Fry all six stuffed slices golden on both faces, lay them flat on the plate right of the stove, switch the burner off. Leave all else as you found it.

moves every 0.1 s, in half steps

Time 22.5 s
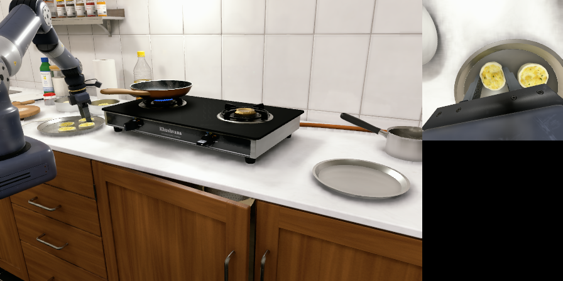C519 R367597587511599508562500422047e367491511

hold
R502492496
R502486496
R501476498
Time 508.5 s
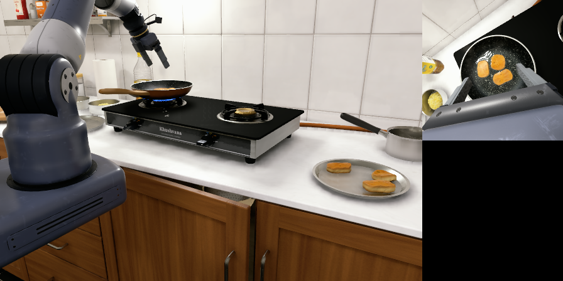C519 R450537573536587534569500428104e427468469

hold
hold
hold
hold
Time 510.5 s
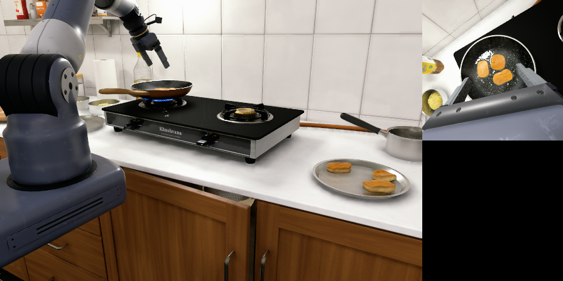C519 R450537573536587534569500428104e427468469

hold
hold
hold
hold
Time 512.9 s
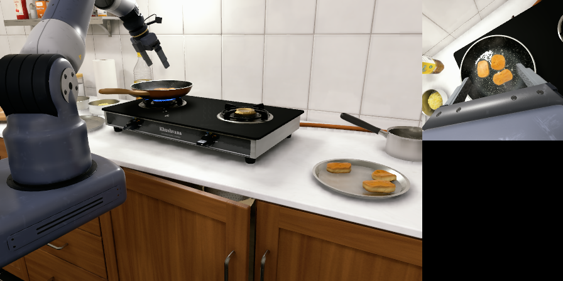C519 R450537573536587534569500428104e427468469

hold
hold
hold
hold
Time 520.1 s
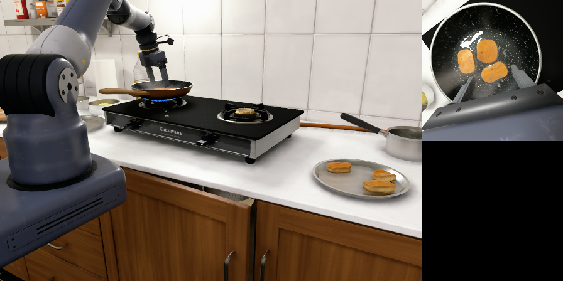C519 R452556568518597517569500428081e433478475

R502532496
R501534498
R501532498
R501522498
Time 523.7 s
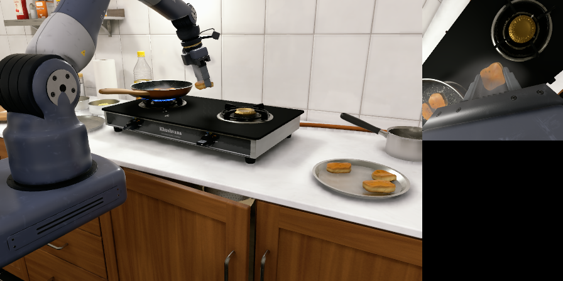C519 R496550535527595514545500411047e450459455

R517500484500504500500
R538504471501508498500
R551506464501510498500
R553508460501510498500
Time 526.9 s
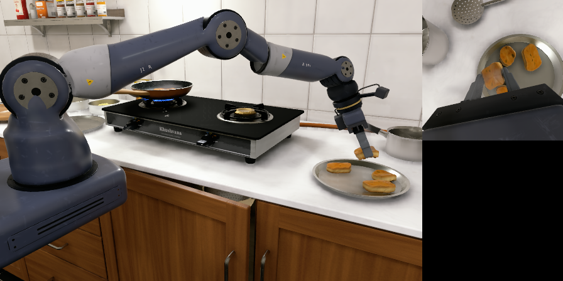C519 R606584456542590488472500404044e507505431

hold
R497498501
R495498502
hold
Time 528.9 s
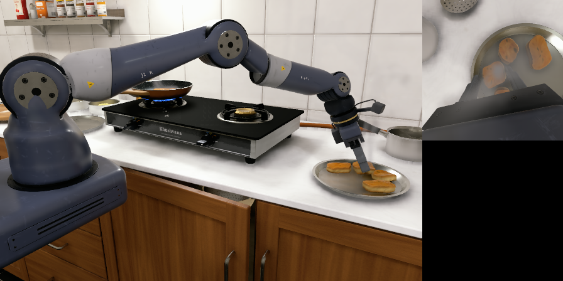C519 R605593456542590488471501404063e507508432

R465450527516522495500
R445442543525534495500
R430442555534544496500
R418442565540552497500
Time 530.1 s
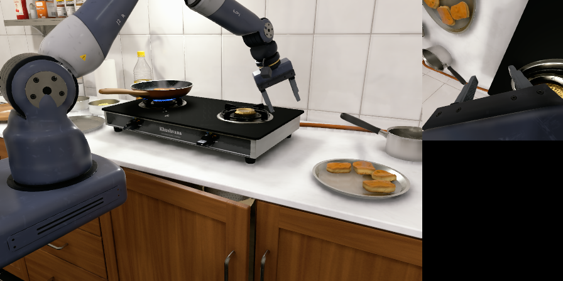C519 R555559498539591516408539508073e475463440

R405474576541562522500
R404480578539564525500
R404482578538564527500
R403484580536564530500
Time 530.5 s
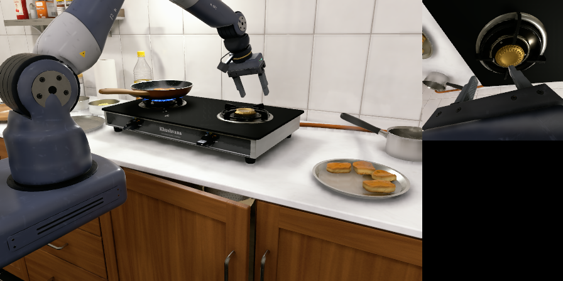C519 R534554515533591525420513559073e466459444

R403484580535564532500
R406484579531564535500
R404482578530564537500
R404484578528564537500
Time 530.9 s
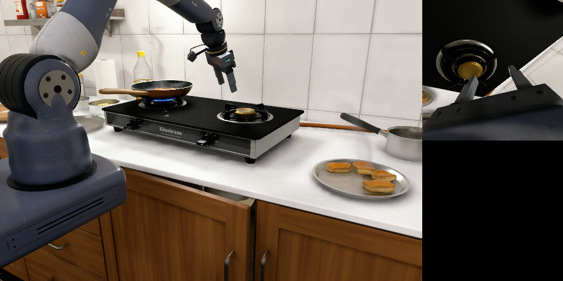C519 R513551533524591533459479589073e458458449

R404482578524564540500
R404484578520564543500
R404484578518564543500
R404484578513566543500
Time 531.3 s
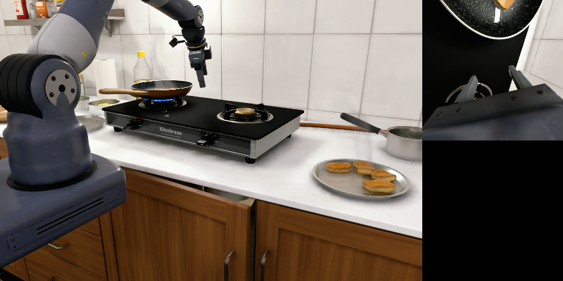C519 R492548551514592538514460591073e451461456

R404486578511566542500
R404494578509564543500
R404500578506564544500
R406510579503564545500
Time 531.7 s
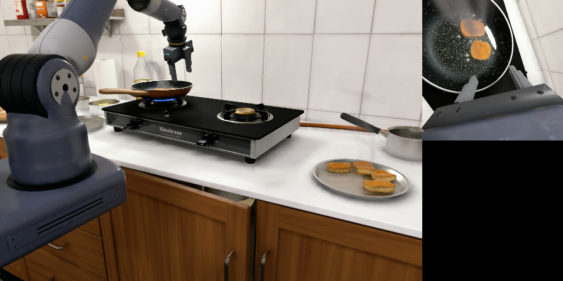C519 R471547569503592539567469568073e445470467

R409518576500562543500
R420522566498556538500
R432522555496548532500
R452516538498534521500
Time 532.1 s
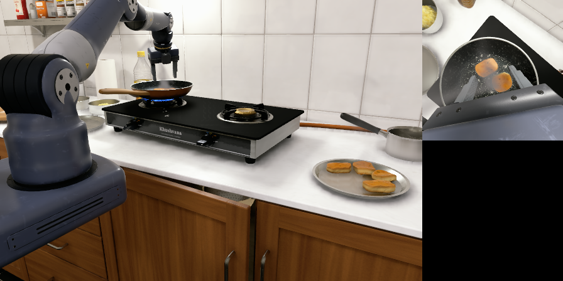C519 R452552584493592538594493533073e441487479

R469512524500522513500
R485504510501510507500
hold
hold
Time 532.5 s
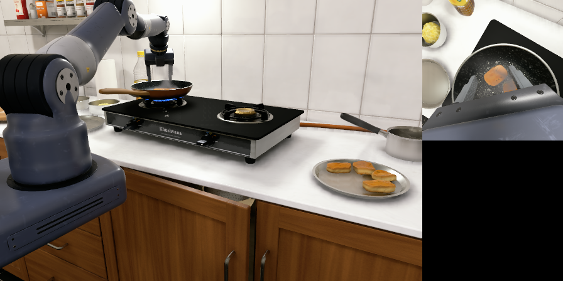C519 R448554588491592538597500523073e439493481

hold
R502498496
hold
R502502496
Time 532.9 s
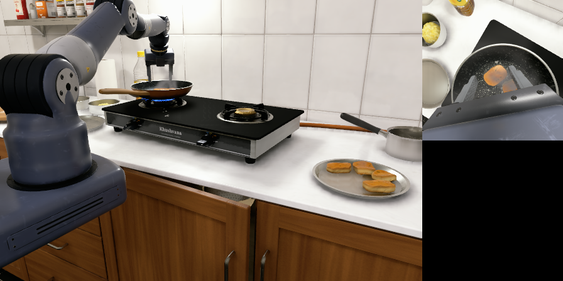C519 R448554588491592538597500524073e439493481

R499508497
R499518497
R499528497
R501532498
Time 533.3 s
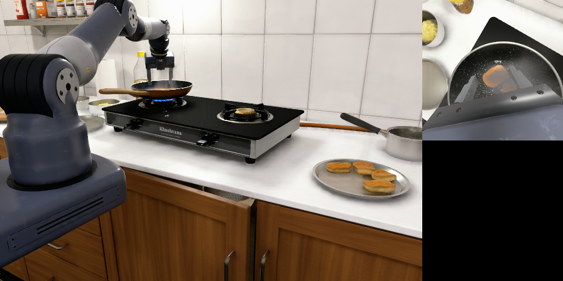C519 R448558588491592538597500524073e439494482

R501532498
R501528498
R499518497
R499508497
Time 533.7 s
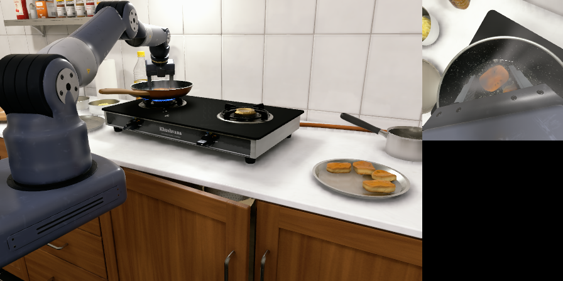C519 R448564588491592538597500524073e439496482

hold
hold
R502496496500500500473
hold
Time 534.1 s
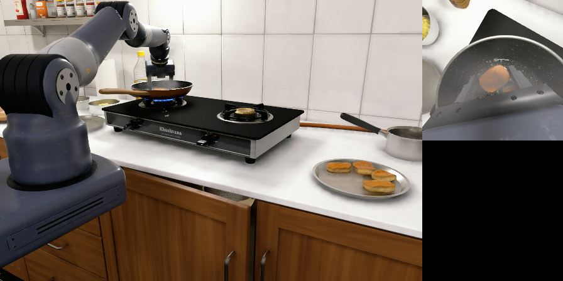C519 R448565588491592538597500524068e439496483

R501498498
hold
hold
hold
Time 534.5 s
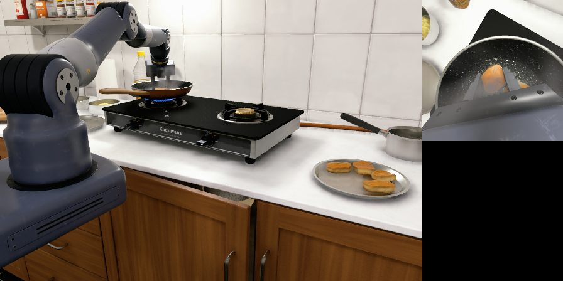C519 R448565588491592538597500524047e439496483

hold
hold
hold
hold
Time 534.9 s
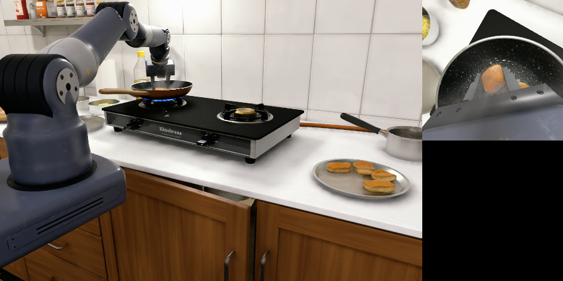C519 R448565588491592538597500524046e439496483

R503498495
hold
hold
R500498496500500500497
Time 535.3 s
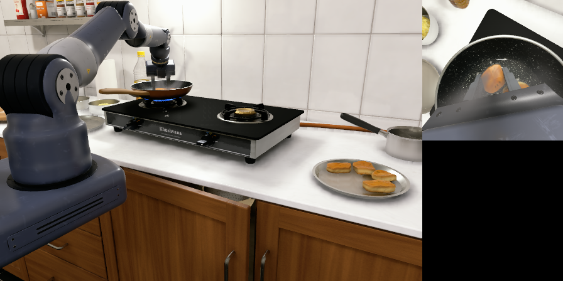C519 R448565588491592538597500524046e440496482

R500498496500500500496
hold
R499498497500500500503
hold
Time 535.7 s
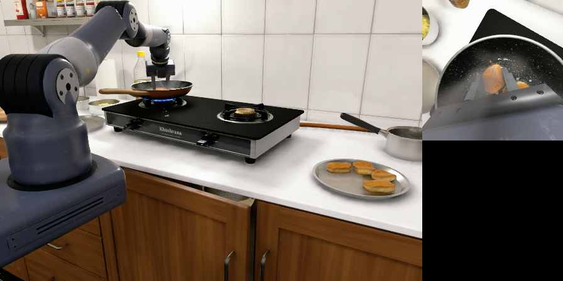C519 R448565588491592538597500524044e440495482

hold
R502498496500500500497
R502496496
R502492496
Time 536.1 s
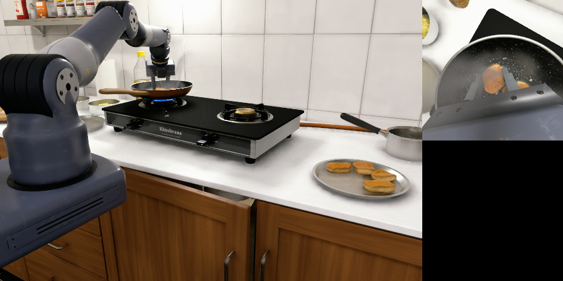C519 R448565588491592538597500524044e440496482

R500490496
hold
hold
R501498498500500500503
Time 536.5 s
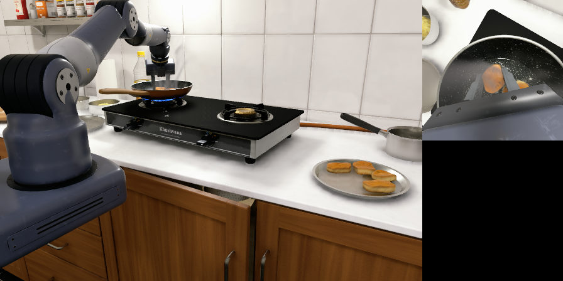C519 R448564587491592538597500524044e440495482

hold
hold
R499496497500500500497
R499492497
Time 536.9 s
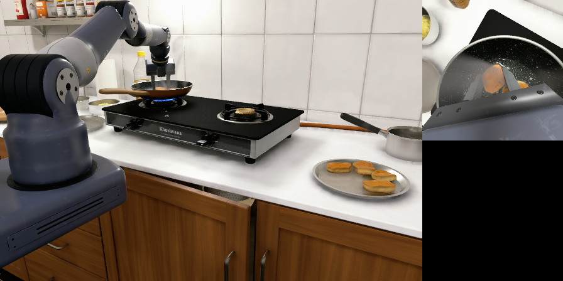C519 R448564588491592538597500524044e440495482

R500478496
R504460493
R510448485502502501500
R520446475502506501500
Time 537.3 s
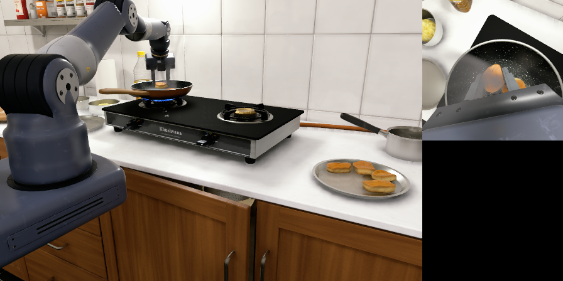C519 R449557587491592538597500523044e440491481

R536452458500510500500
R553462440500514500500
R567472420500518500500
R576482409500520500497
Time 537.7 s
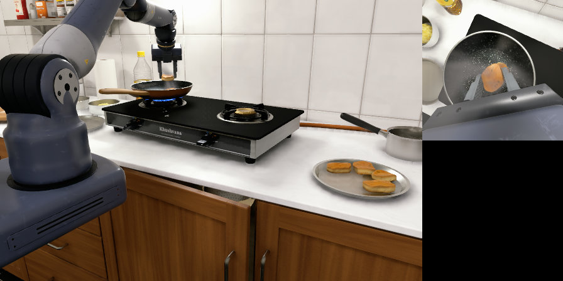C519 R460548575495592539599500513044e443474471

R579492406500522500496
R582496406500522500500
R583500404498522499500
R582504406497522501500
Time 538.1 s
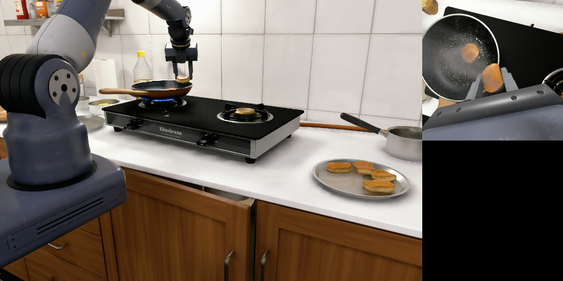C519 R478548554502592540600500496040e448460457

R581508407499522502500
R581510407500522500500
R580514405498522499500
R579516406498522499500
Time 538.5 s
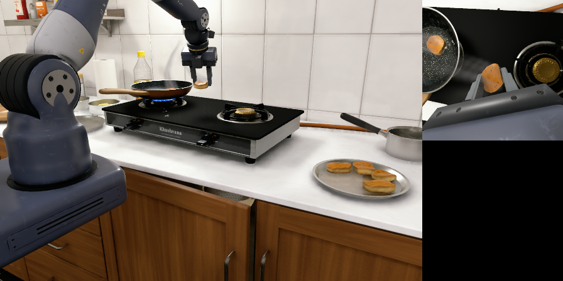C519 R496550534508592538598500479040e454454447

R580516409500522500500
R580516409500522500500
R581518407498522499500
R580516409498520499503
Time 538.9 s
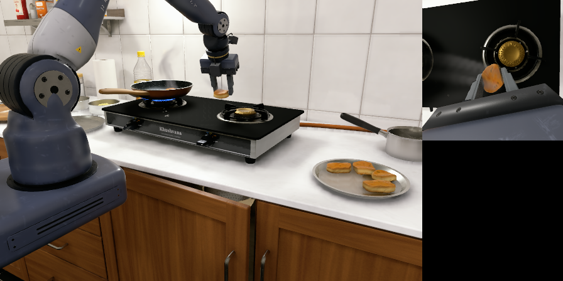C519 R514554514514592536593500463040e460452439

R581516407501522498500
R582518406500522500497
R581520407500522500500
R578522410498522499497
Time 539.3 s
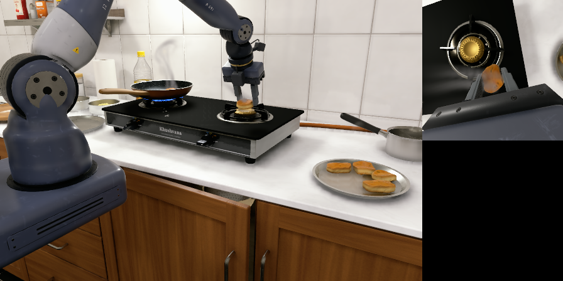C519 R532558494520592534586501449041e468452431

R578526410498522499500
R579528411500522500500
R579532411500522500500
R579534411498522499500
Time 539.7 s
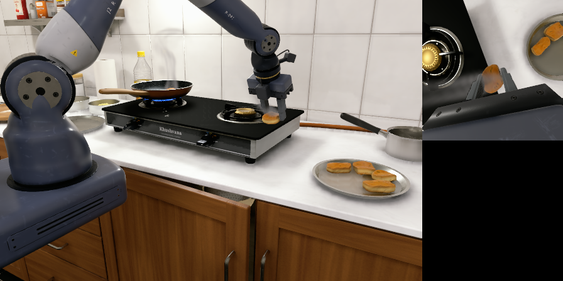C519 R550565474525592530576501435038e477456425

R578534413499520497500
R576534413501520498500
R577536412500522500500
R577538412500522500500
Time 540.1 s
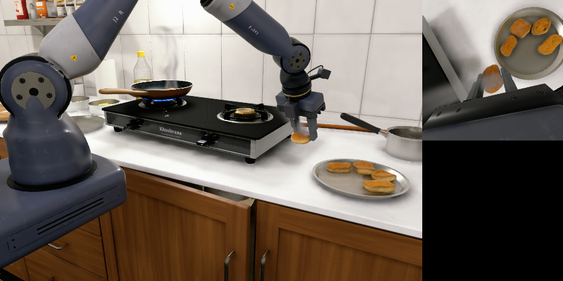C519 R567573455529592526565501424038e488463419

R577538412498522499500
R574536417498520499500
R564530427501516498500
R551524439501514498500
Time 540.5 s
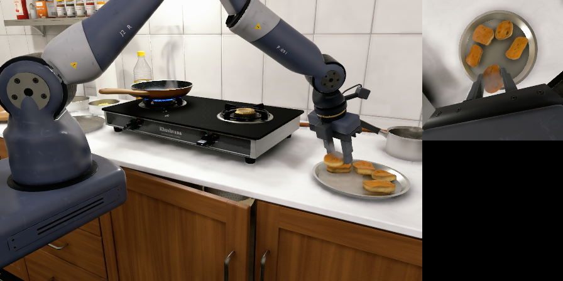C519 R583582437533592521553501415038e499474412

R536516458498512499500
R522508476
R508502489
R500498496501502498500
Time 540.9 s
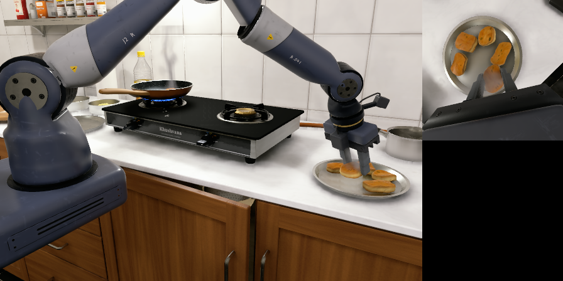C519 R589584431534592519549500413038e502478409

hold
R497498501500500500500
hold
hold
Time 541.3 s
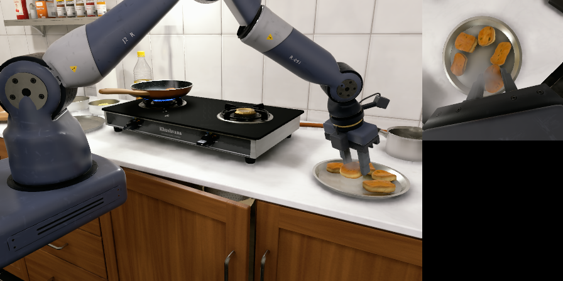C519 R589584431534592519548500412038e502478409

hold
hold
R496498500
R495498502
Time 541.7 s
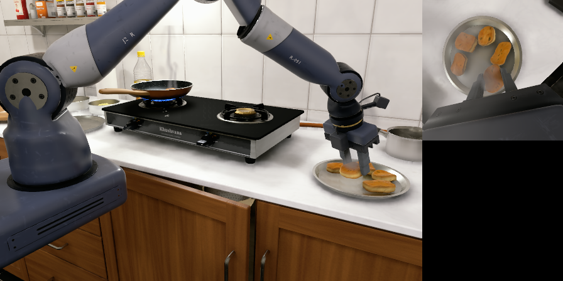C519 R589584431534592519548500412038e502478409

hold
hold
R500508500
R500522500
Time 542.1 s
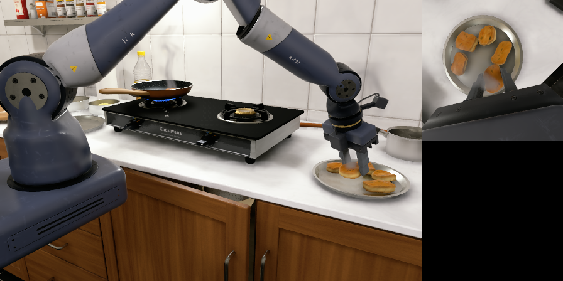C519 R589585431534592519548500412038e502478409

R500538500
R500544500
R498536499
R498522499500500500516
